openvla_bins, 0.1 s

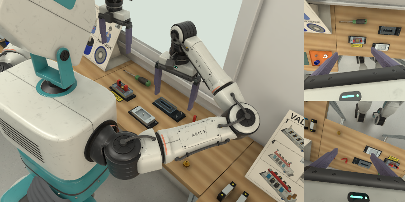R 78 -9 925, -6 74 66, -82 -41 39, 128. L -160 -249 1137, -6 75 66, 82 41 -39, 128. Base. Camera 844, 6 -75 -66

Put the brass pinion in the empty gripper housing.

127 128 128 128 128 128 255 128 128 128 128 128 128 255 133 128 123
